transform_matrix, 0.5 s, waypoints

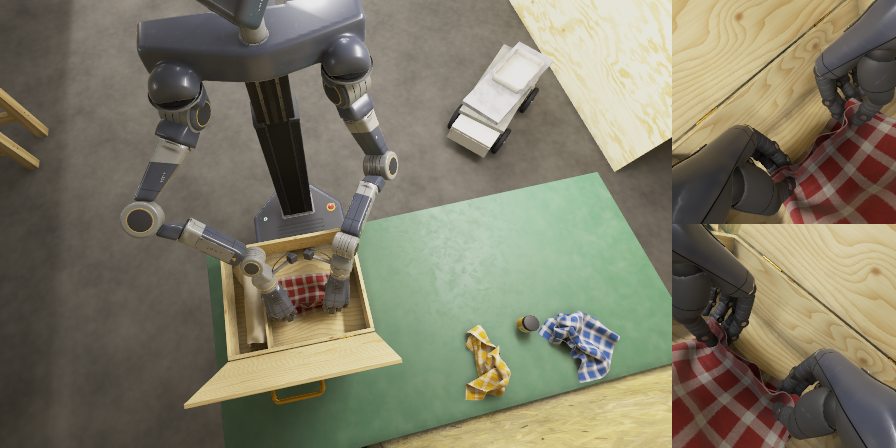R 547 -62 879, 2 14 -99, 97 23 5, 0, tips 16 43 123, 20 58 126, 4 57 125, -13 50 121, -28 52 109. L 550 60 883, 1 -14 -99, -96 28 -5, 0, tips 17 -44 122, 22 -58 126, 5 -57 125, -12 -52 122, -28 -53 109. Base. Camera 776 42 2060, -38 7 -92, 20 98 0
right matrix: -0.233 0.972 0.020 0.547 0.964 0.228 0.136 -0.062 0.128 0.051 -0.990 0.879; gripper: 0.000; thumb: 0.016 0.043 0.123; index: 0.020 0.058 0.126; middle: 0.004 0.057 0.125; ring: -0.013 0.050 0.121; little: -0.028 0.052 0.109
left matrix: -0.286 -0.958 0.014 0.550 -0.949 0.282 -0.138 0.060 0.129 -0.053 -0.990 0.883; gripper: 0.000; thumb: 0.017 -0.044 0.122; index: 0.022 -0.058 0.126; middle: 0.005 -0.057 0.125; ring: -0.012 -0.052 0.122; little: -0.028 -0.053 0.109
base: 0.000 0.000 0.000

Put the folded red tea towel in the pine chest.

right matrix: -0.237 0.970 0.056 0.551 0.964 0.228 0.136 -0.060 0.119 0.086 -0.989 0.879; gripper: 0.017; thumb: 0.015 0.030 0.125; index: 0.021 0.062 0.125; middle: 0.004 0.063 0.125; ring: -0.013 0.061 0.121; little: -0.028 0.063 0.109
left matrix: -0.295 -0.954 0.050 0.553 -0.948 0.286 -0.142 0.057 0.122 -0.089 -0.989 0.882; gripper: 0.017; thumb: 0.015 -0.031 0.124; index: 0.021 -0.061 0.126; middle: 0.004 -0.062 0.125; ring: -0.012 -0.062 0.122; little: -0.028 -0.063 0.109
